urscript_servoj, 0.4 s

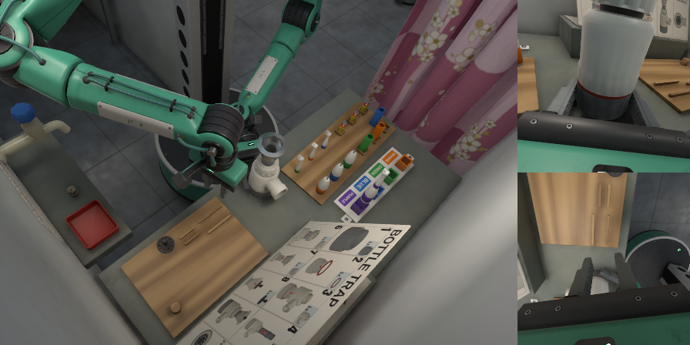R joints 55 54 -69 101 68 -86 109, 558 -322 962, 0 -1 -100, -91 -42 1, 32. L joints 12 -8 -63 62 -91 -47 108, 538 -175 820, 97 -24 -9, -24 -97 1, 71. Torso joints 786. Base. Camera 887 -514 1696, -37 34 -86, 52 85 11
servoj([0.9586, 0.9421, -1.2103, 1.7697, 1.1905, -1.5031, 1.9100]) # right
rq_move(182) # right
servoj([0.2075, -0.1310, -1.0937, 1.0771, -1.5828, -0.8204, 1.8806]) # left
rq_move(91) # left
set_torso([0.786])
set_base([0.000, 0.000, 0.0000])

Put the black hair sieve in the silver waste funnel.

servoj([0.8999, 1.0145, -1.2285, 1.6153, 1.2012, -1.3551, 1.7160]) # right
servoj([0.2080, -0.1309, -1.0940, 1.0756, -1.5838, -0.8211, 1.8847]) # left
rq_move(105) # left
set_base([0.000, 0.000, -0.0001])
